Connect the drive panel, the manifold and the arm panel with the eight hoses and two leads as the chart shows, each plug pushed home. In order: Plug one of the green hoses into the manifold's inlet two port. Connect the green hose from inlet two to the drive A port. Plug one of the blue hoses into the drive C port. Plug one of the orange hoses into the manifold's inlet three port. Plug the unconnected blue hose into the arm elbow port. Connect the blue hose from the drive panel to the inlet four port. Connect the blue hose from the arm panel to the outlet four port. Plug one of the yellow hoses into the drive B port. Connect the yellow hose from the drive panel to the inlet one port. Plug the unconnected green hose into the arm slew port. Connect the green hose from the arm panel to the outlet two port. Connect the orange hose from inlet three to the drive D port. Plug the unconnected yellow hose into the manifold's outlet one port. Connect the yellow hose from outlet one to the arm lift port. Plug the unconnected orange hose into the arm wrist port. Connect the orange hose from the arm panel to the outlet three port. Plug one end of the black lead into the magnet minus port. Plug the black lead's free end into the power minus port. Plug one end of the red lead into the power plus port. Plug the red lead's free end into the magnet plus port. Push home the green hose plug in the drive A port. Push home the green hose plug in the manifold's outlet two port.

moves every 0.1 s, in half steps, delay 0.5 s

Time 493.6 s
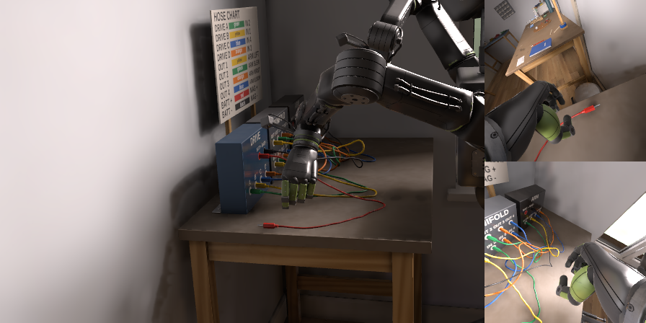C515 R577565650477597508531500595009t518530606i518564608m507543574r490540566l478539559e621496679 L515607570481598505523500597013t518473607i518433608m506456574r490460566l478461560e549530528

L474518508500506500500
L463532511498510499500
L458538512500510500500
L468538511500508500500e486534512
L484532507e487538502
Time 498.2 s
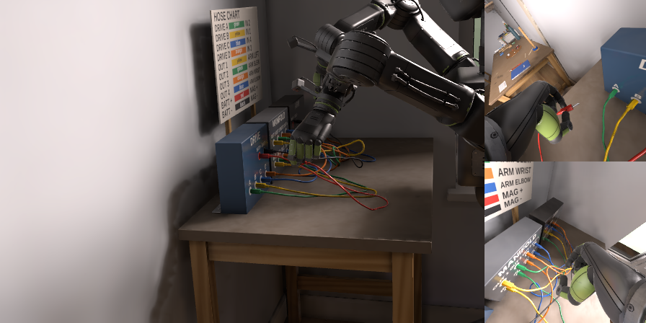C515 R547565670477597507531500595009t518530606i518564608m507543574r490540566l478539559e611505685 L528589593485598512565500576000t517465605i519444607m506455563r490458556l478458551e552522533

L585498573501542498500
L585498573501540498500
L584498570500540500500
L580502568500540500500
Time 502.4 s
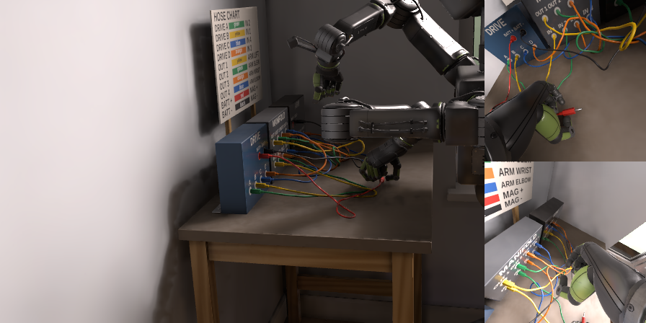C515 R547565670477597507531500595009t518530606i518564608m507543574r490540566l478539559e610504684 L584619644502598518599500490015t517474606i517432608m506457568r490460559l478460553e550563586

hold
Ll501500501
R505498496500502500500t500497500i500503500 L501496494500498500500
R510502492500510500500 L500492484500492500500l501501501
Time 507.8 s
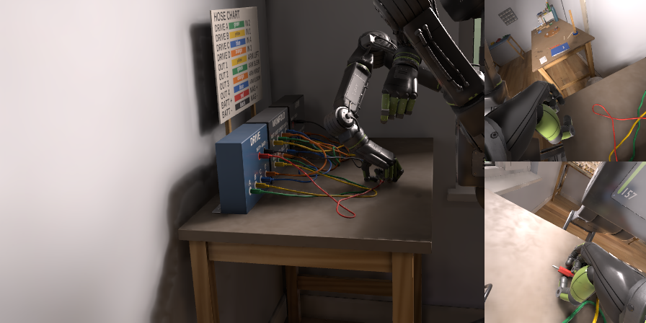C515 R587620644507598518593500463013t517527606i518567608m507544574r490540566l478539559e593532691 L575566588477597508531500595014t518473607i517433607m506457574r490460566l479461560e573497542

Rt500503500i500495500
Rt501501500i500499500
Rt501505498i501495497m500500499r500500499l501500499
Rt501510494i502490493m500500497r500500497l501500497
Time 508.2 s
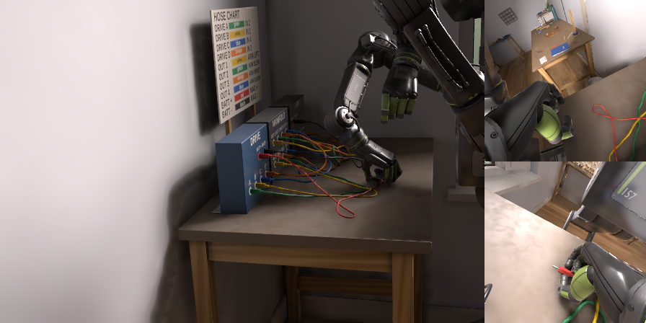C515 R587620644507598518593500463005t517532606i518561608m507544574r490540566l478539559e593532691 L575566588477597508531500595014t518473607i517433607m506457574r490460566l479461560e573497542

Rt502515492i503486491
Rm500500497r500500497
Rt501515493i503486492m500500497r500500497l500500498
Rm500500497l500500498
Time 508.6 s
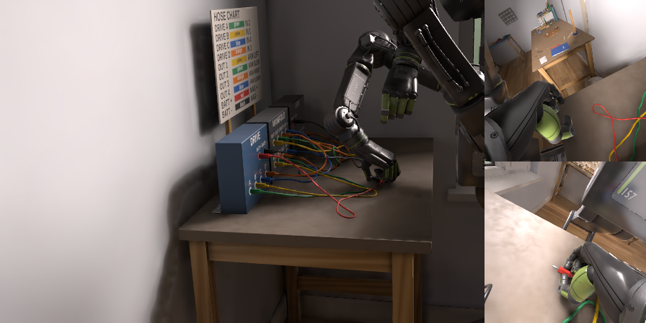C515 R587620644507598518593500463002t517533607i518557609m507544574r490540566l478539559e593532691 L575566588477597508531500595014t518473607i517433607m506457574r490460566l479461560e573497542

Rm500500497r500500497l500501498
Ri503485491m500500497r500501497l501501498
hold
R503494499m500500497r500501498l500501498
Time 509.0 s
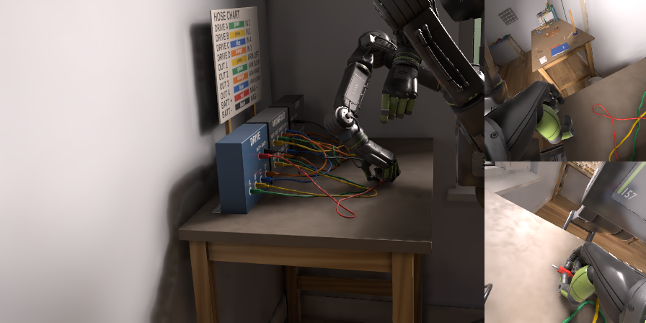C515 R587620644507598518593500463000t518535605i519556607m507544571r490540563l479539557e593532691 L575566588477597508531500595014t518473607i517433607m506457574r490460566l479461560e573497542

R502488501500498500500
R500472504500496500500m500500497r500501498l500501498
R498456511500492500500
R495442525501482503500
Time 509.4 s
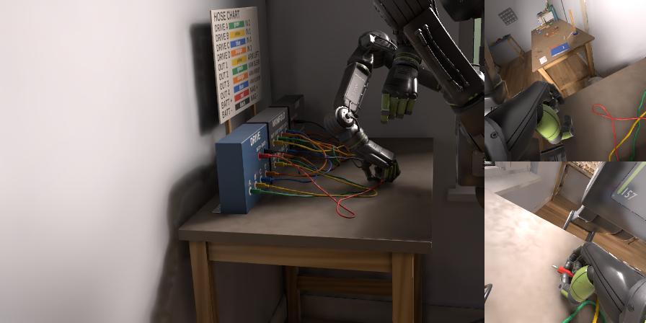C515 R587620644507598518593500463000t518535606i519556608m507544568r490540559l479540554e593532691 L575566588477597508531500595014t518473607i517433607m506457574r490460566l479461560e573497542

R490432541499470502500t502514491m500501499r499501499
R486424552499462502500
R484424558500458500500e534462509
R482426562502456501500
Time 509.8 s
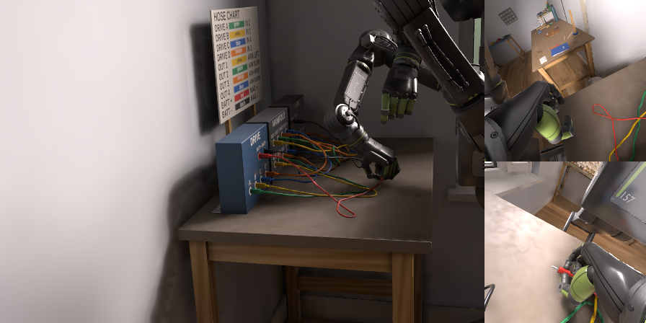C515 R587618645507598518594500465000t517535606i519556608m507544564r490541557l478541552e594531691 L575566588477597508531500595014t518473607i517433607m506457574r490460566l479461560e573497542

R480428565502454501500
R479440571500454500500
R477452579499456502500
R472464586501458503500
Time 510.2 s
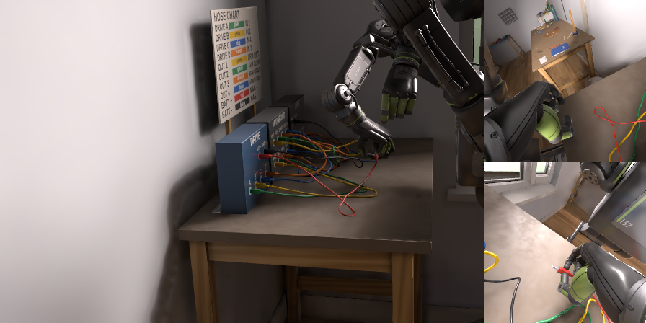C515 R584603653502598518599501484000t517535606i519556608m507545563r490542556l479542551e600524694 L575566588477597508531500595014t518473607i517433607m506457574r490460566l479461560e573497542

R469472591502458501500e532502528
R468478593500458500500e535490519
R468478593500458500500e538490518
R466484589502454501500e534504525
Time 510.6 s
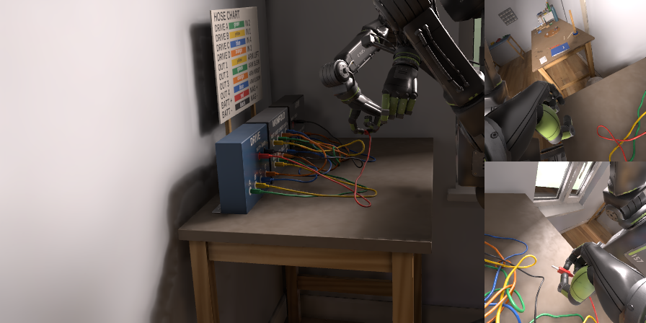C515 R580589667495598517598502518000t518535606i519556608m507545563r490542556l478542551e608518698 L575566588477597508531500595014t518473607i517433607m506457574r490460566l479461560e573498542

R464494585501452503500e529516529
R458510582499448502500e526522531
R457522577500446500500
R458534568500448500500
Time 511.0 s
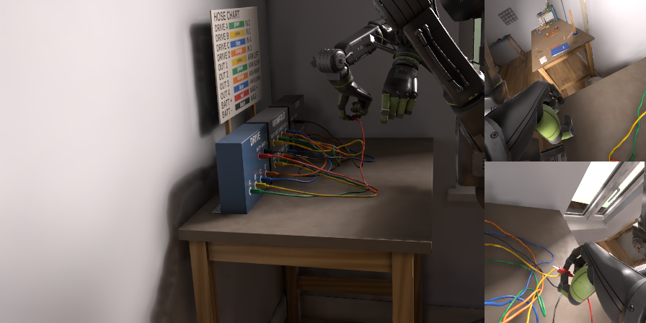C515 R573582686490599513588503548001t518535606i519556608m507545563r490542556l478542551e616518704 L575566588477597508531500595014t518473607i517433607m506457574r490460566l479461560e573498542

R461542558499454502500e515540530
R468542546499464502500
R476538532502474501500
R483524518502486501500
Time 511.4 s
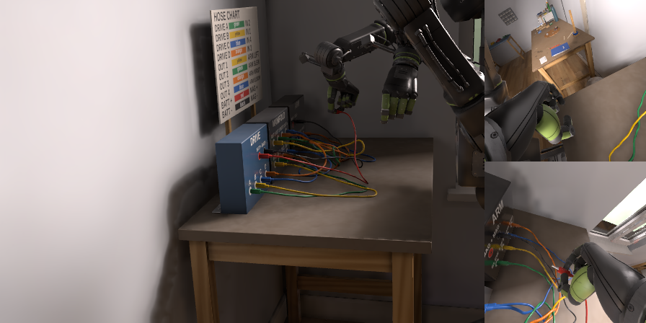C515 R565581705485599507566505575001t518535606i519556608m507545563r490542556l478542551e623520710 L575566588477597508531500595014t518473607i517433607m506457574r490460566l479461560e573498542

R489512507501494503500
R495502501
hold
hold
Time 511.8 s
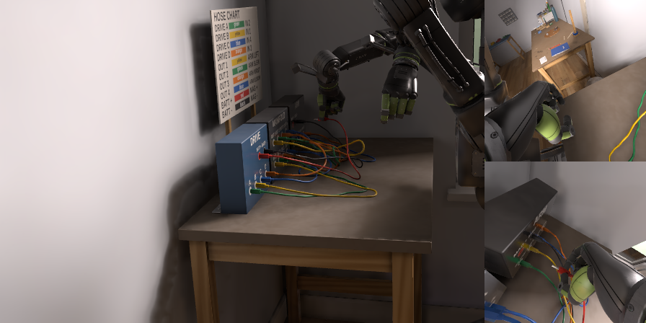C515 R557589718484599500537506593001t518535606i519556608m507545563r490542556l478542551e626528716 L575566588477597507531500595014t518473607i517433607m506457574r490460566l479461560e573498542

hold
hold
hold
hold
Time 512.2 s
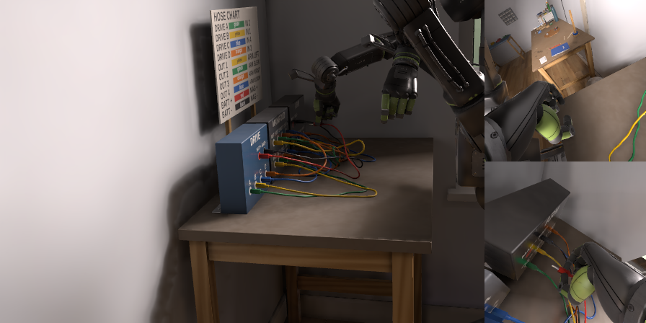C515 R554593721483599500531505595001t518535606i519556608m507545563r490542556l478542551e626530717 L575566588477597508531500595014t518473607i517433607m506457574r490460566l479461560e573498542

R500496496
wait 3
R485498503
R467498508500504500500
R456498511
R455498513500504500500
R466498510
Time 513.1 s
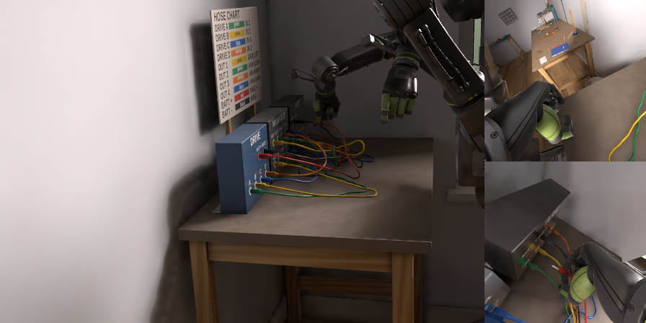C515 R554593721483599500531505595001t518535606i519556608m507545563r490542556l478542551e625530717 L575566588477597507531500595014t518473607i517433607m506457574r490460566l479461560e573498542

R477496507
R484496504502500501500
R487496502
R490498501
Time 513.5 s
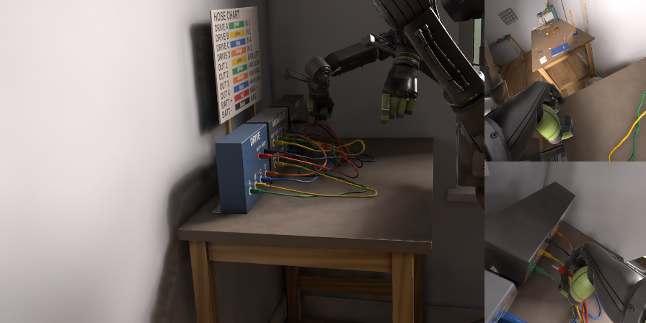C515 R548593722483599500533506594001t518535606i519556608m507545563r490542556l478542551e620530715 L575566588477597507531500595014t518473607i517433607m506457574r490460566l479461560e573498542

R494498499
hold
R498496499
hold
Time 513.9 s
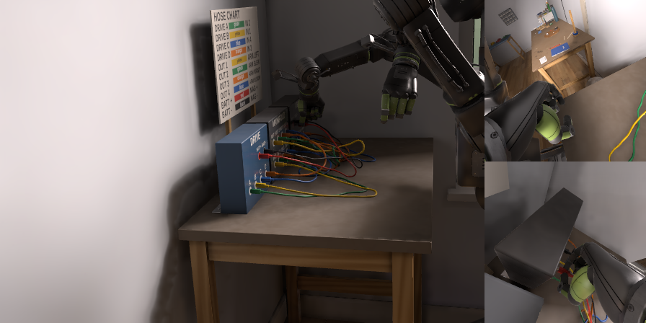C515 R542593725484599500534506594001t518535606i519556608m507545563r490542556l478542551e615531712 L575566588477597507531500595014t518473607i517433607m506457574r490460566l479461560e573498542

hold
R497498501
R494498503
R491496504
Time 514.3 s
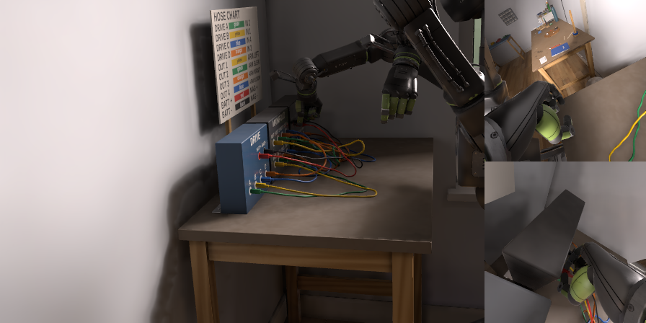C515 R540593725483599500534505594001t518535606i519556608m507545563r490542556l478542551e614532712 L575566588477597507531500595014t518473607i517433607m506457574r490460566l479461560e573498542

R490496501
R490496501
R489498503
R487498502
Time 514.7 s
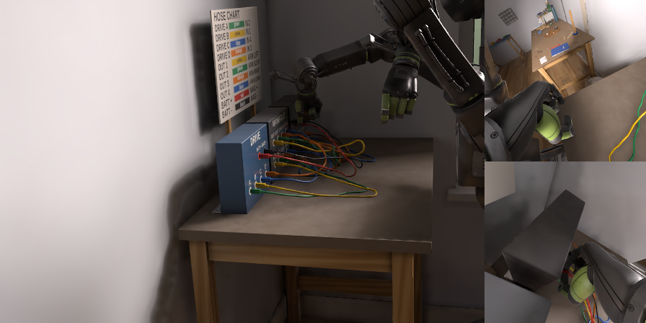C515 R540593725483599500534505594001t518535606i519556608m507545563r490542556l478542551e614532712 L575566588477597507531500595014t518473607i517433607m506457574r490460566l479461560e573498542

R487498502t503514493i503485489r500501500
hold
R493498500
hold
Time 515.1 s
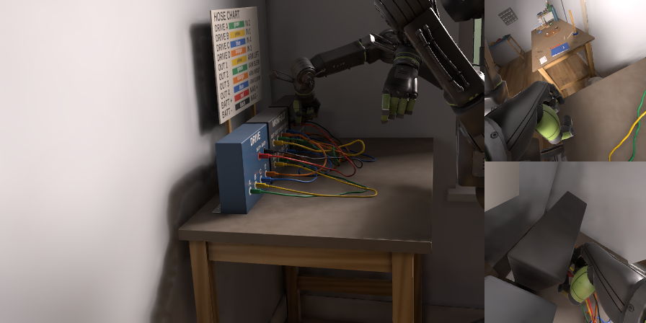C515 R538593726484599500534505594001t516535606i519556608m507545563r490542556l478542551e612532711 L575566588477597507531500595014t518473607i517433607m506457574r490460566l479461560e573498542

hold
hold
R494496499
R493496500
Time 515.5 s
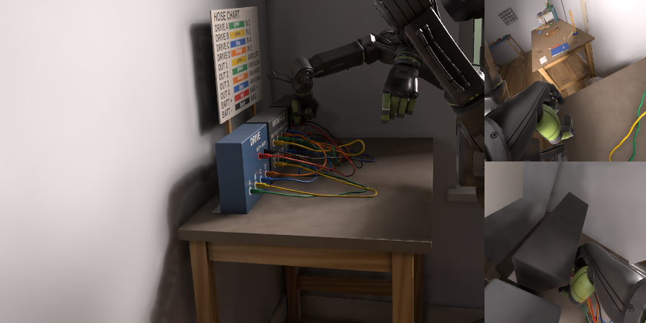C515 R537593726483599500534505594000t516535606i519556608m507545563r490543556l478542551e611533710 L575566588477597508531500595014t518473607i517433607m506457574r490460566l479461560e573498542

hold
hold
R499498497
R505496496
hold
R504496498
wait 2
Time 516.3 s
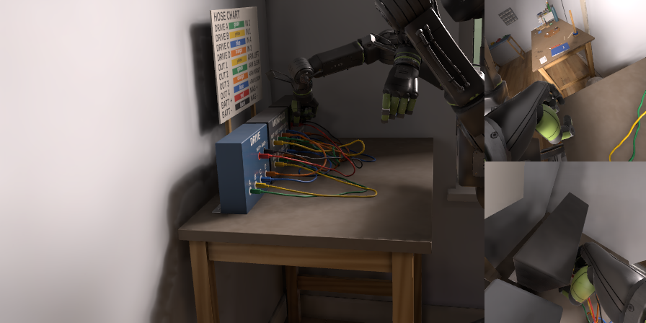C515 R537593726483599500534505594000t516535606i519556608m507545563r490543556l478542551e611533710 L575566588477597508531500595014t518473607i517433607m506457574r490460566l479461560e573498542

hold
R502498497502500501500t502511495i502488492
R501498498502500504500t501504499i501496498
R499496497t499499500i499501500e503508506
Rt499496501i498503500e500512507
R501498498499500497500t499495501i499505500
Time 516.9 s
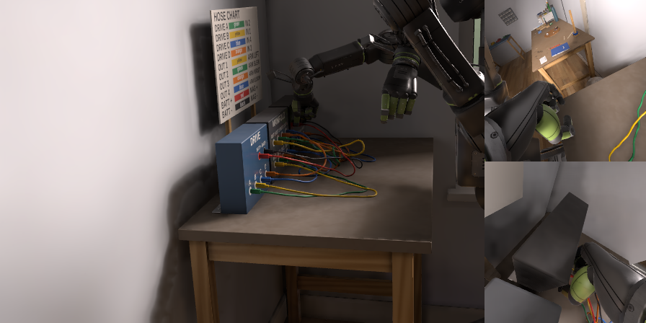C515 R537593726483599500534505594001t517535606i519556608m507545563r490543556l478542551e612532711 L575566588477597507531500595014t518473607i517433607m506457574r490460566l479461560e573498542

R501494498t500493500i498508499m500499505r500498503l500498502
R504486498499500497500t501498499i499506499m500499506r500498506l501498505
R509478496t501501499i499503499m500500506r500500505l500499504
R524472491501498503500m499500506r500500503l500499503
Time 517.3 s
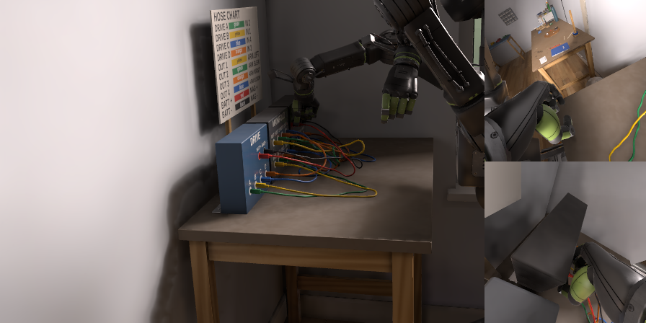C515 R537593726482598501534505594002t517534606i519557609m507545563r490543556l478542551e612533711 L575566588477597508531500595014t518473607i517433607m506457574r490460566l479461560e573498542

R544470484501498505500m499500506r500500502l500500502
R561472480502498508500r500500502
R565474476502496508500i500499500m500500502r500500502l500500502
R552482479501496505500r500500502
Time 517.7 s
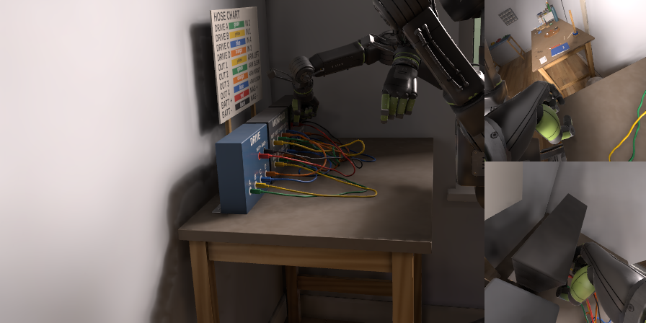C515 R538591726484599501534505594011t517528606i518565608m507544567r490541560l479540554e612534712 L575566588477597507531500595014t518473607i517433607m506457574r490460566l479461560e573497542

R530488488l500500502
R511494493r500500502
R502496497r500499501l501500501
Rr500499501
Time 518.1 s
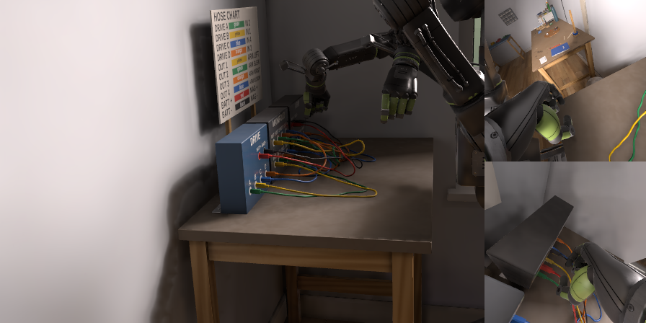C515 R548586723479598502532505595009t517530606i518565608m506543574r490541563l478540557e621531716 L575566588477597507531500595014t518473607i517433607m506457574r490460566l479461560e573497542

hold
hold
R505496496502494501500t499489501i499511500 L492502509500504500500t499509500i499492500e506498506
R510494494503484499500t499491499 L480506523501510498500e508494514
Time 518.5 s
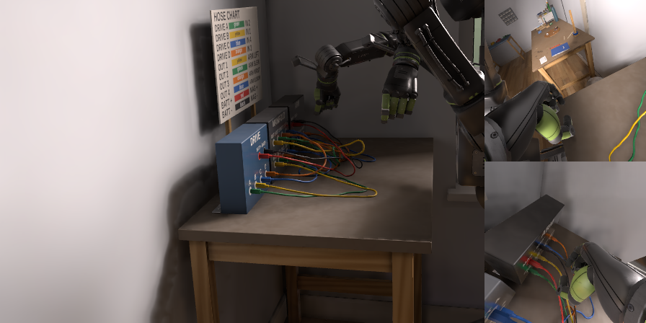C515 R553584721477597502531505595009t517530606i518564608m506543574r490541565l478540559e628530719 L575566588477597507531500595014t518473607i517433607m506457574r490460566l479461560e573497542

R517490494502472497500t499491500 L462512540499518497500e495504525
R521486492502464497500 L449516556498524499500e490506536
R524484491504458498500t500497501 L440522567500526500500e492508542
R525484489504456498500 L437520572501528498500e482514543
R527486490504456498500 L435520571499530497500e471526541
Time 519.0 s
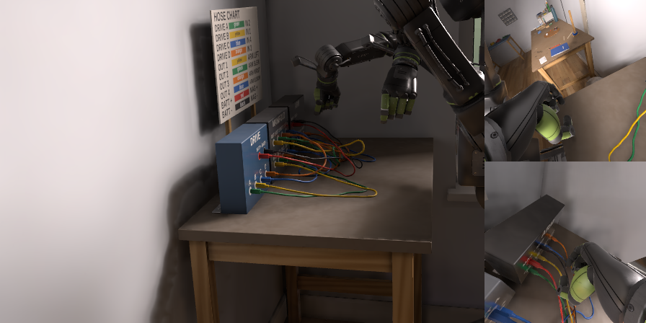C515 R554584721477597502529505596012t517528607i517566608m506543574r490540566l479539559e629530719 L574566589477597508532500595016t517474607i517431608m506457574r490460566l479461560e574497543

R522486490503460499500 L433522570500530500500e469530540
R517488491503470499500 L435522571500530500500e470532538
R513490494501480498500 L435520571500530500500e470536538
R506494497501490498500 L436520569501530498500e468542535
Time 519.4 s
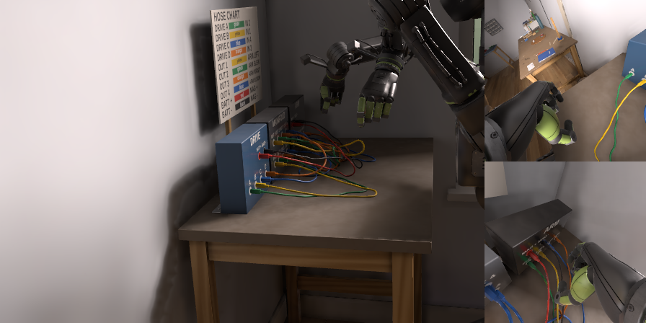C515 R558582720479598498504502600025t516519607i517575608m506544574r490540566l479539559e638531722 L563570601480597510547500589026t517482607i516425608m506457574r490460566l479461560e572498550

R502498497 L442520563500528500500e472540532
L455514548502520501500e482528527
L473508530502512501500
L489502514502506501500
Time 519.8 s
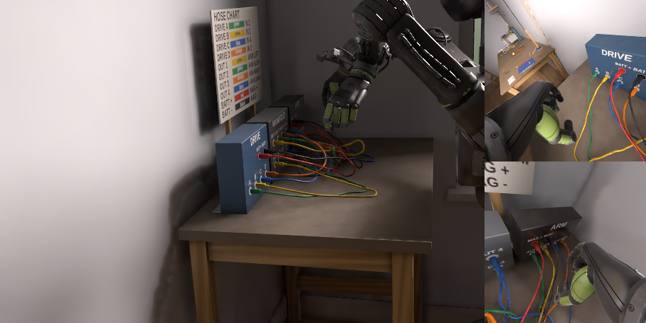C515 R563579718481598495475500597026t517518607i517575608m506544574r490540566l479539559e649535725 L549575617485598513565500576026t517482607i516425608m506457574r490460566l479461560e566504559

hold
hold
hold
hold
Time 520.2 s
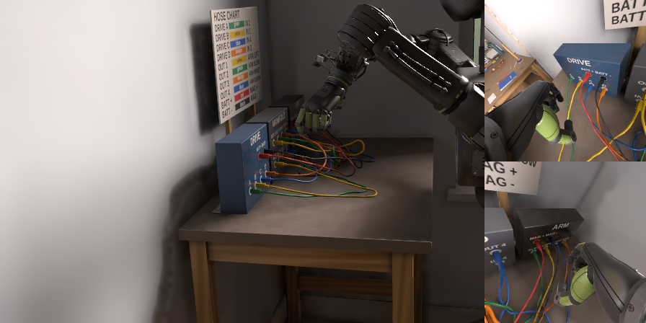C515 R563579718482598495471500596026t517518607i517575608m506544574r490540566l479539559e650536726 L537579630489598514578500562026t517482607i516425608m506457574r490460566l479461560e560512566

hold
hold
L500498496
hold
